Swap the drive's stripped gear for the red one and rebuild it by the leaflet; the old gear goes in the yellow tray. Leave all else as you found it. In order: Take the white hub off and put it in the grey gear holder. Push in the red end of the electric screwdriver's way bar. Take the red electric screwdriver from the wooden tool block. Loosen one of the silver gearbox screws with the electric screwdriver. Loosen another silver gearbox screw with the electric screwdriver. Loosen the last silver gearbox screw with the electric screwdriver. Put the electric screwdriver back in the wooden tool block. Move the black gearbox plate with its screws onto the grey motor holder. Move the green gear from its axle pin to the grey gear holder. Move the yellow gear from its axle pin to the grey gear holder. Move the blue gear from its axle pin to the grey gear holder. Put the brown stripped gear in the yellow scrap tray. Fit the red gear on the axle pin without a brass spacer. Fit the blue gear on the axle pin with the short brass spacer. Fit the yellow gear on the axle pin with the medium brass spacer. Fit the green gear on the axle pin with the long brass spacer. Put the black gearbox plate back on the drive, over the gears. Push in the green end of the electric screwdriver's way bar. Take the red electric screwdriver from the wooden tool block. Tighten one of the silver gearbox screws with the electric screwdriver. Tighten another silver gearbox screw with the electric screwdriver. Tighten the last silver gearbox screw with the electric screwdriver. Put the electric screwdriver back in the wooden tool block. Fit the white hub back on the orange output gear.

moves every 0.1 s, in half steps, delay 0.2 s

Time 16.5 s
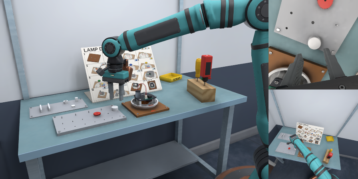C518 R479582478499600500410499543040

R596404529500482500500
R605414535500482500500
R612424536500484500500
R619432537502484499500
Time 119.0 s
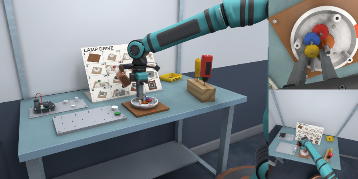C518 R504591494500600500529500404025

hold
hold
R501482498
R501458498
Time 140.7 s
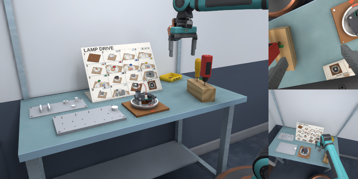C518 R563540506499600499404499473103

R610480538502518499500
R580492527502514499500
R546498516
R519500506501504496500
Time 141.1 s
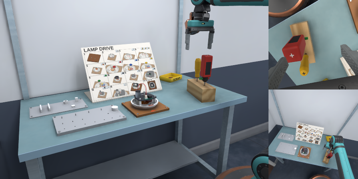C518 R578537512499600500402499482103

hold
hold
R502498498500500500500
R500500498500500498467
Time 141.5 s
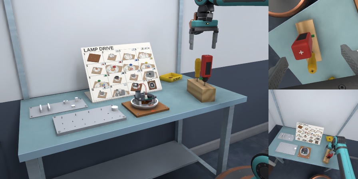C518 R581537513500600500401500483103

R486508498502500486500
R468518495505500472500
R454528494506500463500
R451532492507500457500
R453538492508500455500
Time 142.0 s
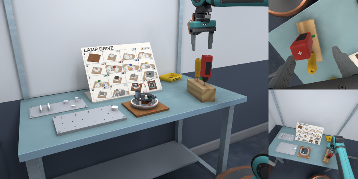C518 R578539512509600501402510483070

R459548493507502457500
R466572494505502468500
R477600494
R488620496
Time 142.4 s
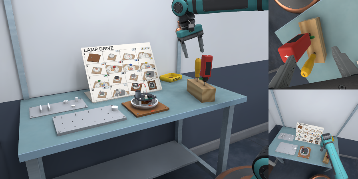C518 R569546511534594506407535485070

R496630497
R500620498
R504604499
R510576500
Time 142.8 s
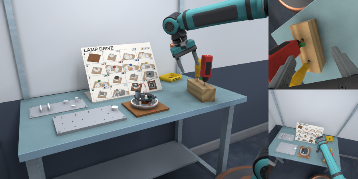C518 R567566511539592506409539485070

R518552501
R524526502
R528510502
R522502502
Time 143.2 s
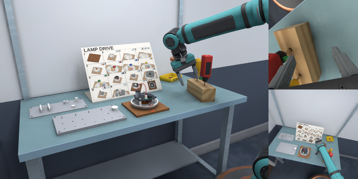C518 R569580511539592506409539485070

hold
R506498499
hold
hold
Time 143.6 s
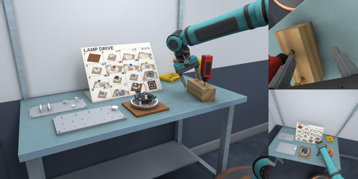C518 R572580512538592506409539485070

R486488496
R475472494
R473442494
R482414497
R494388497
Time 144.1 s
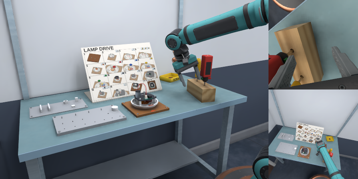C518 R569576511538592506409539485070

R500372498
R506370499
R514378500499500504500
R526404502497500516500
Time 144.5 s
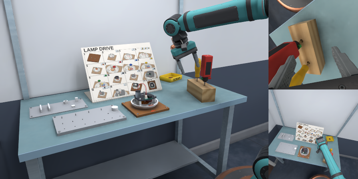C518 R568557511538592506409539485070

R538430504495500532500
R548452506493500541500
R554460507493500545500
R551466508493500543500
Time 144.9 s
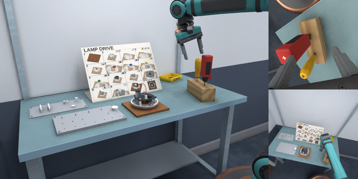C518 R573544512525597504404525485070

R545470507496500540500
R532478505497500528500
R518488501
hold
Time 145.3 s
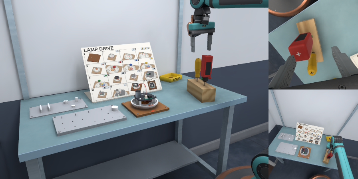C518 R580539513502600500401502484070

hold
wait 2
R520510503
R534524505
R538542506
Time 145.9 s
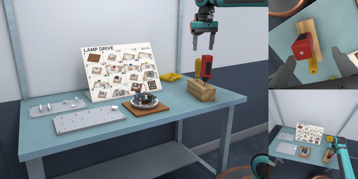C518 R581538513500600500401500484070

R528558504
R514578502
R506590501
R504584499
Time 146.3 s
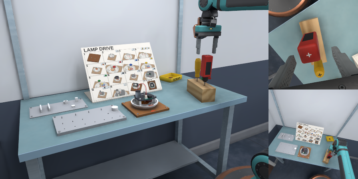C518 R586546514500600500401500484070

R502564498
R502538498
hold
R502504498
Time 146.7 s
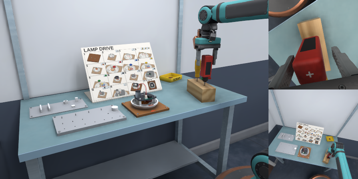C518 R587559515500600500401500484070

hold
hold
R502498498500500500460
R502498498500500500460
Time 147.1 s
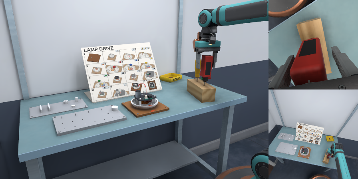C518 R587561515500600500401500484070

R502498498500500500460
R500498500500500500460
R500498500500500500490
R500498500500500500490
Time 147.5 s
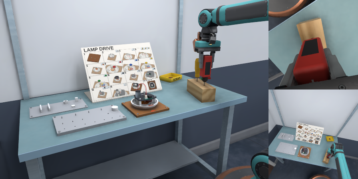C518 R587561514500600500401500484042

R502484498500500500490
R502458498
R502428498
R502402498
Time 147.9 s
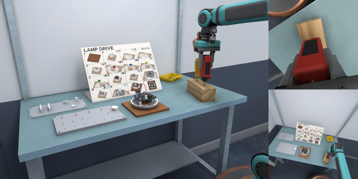C518 R587559515500600500401500484042

R494400497
R483422495
R453450490
R415472484
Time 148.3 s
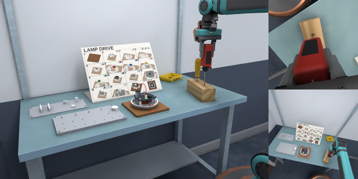C518 R586544514500600500401500484042

R384482479
R366486474
R360490473502500502500
R357492471
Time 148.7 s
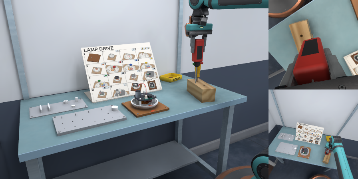C518 R569540512501600500401501484042

R357494471
R357496471
R357498473
R357500473
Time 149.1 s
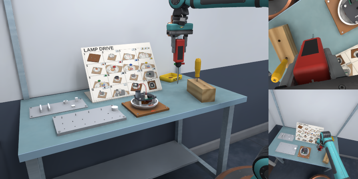C518 R545540507500600501401501484042

R358502473
R360506473
R380512477
R414520482
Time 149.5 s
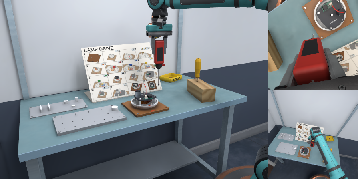C518 R521540503500600501401500484042

R451520488
R479512495502500502500
hold
hold
